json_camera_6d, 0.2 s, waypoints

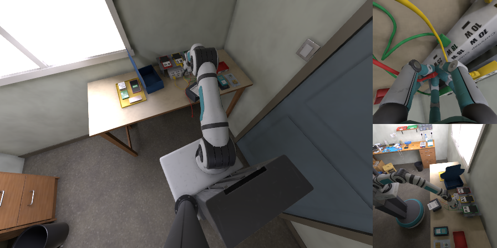R 24 -482 1096, -1 -10 100, -4 -99 -10, 9, tips 0 -12 143, 12 -4 142, 9 11 143, -6 9 142, -16 -5 144. Base. Camera 1666, 0 -46 -89
{"arm": {"position": [0.024, -0.482, 1.096], "rotation": [-0.999, 0.039, -0.010, -0.038, -0.995, -0.096], "gripper": 0.009, "thumb": [0.000, -0.012, 0.143], "index": [0.012, -0.004, 0.142], "middle": [0.009, 0.011, 0.143], "ring": [-0.006, 0.009, 0.142], "little": [-0.016, -0.005, 0.144]}, "base": [0.000, 0.000, 0.000]}

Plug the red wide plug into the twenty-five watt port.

{"arm": {"position": [0.031, -0.470, 1.091], "rotation": [-0.997, 0.071, 0.017, -0.072, -0.994, -0.077], "gripper": 0.000, "thumb": [0.000, -0.005, 0.139], "index": [0.002, -0.001, 0.136], "middle": [0.001, 0.001, 0.136], "ring": [0.000, 0.001, 0.135], "little": [0.000, -0.001, 0.136]}, "base": [0.000, 0.000, 0.000]}
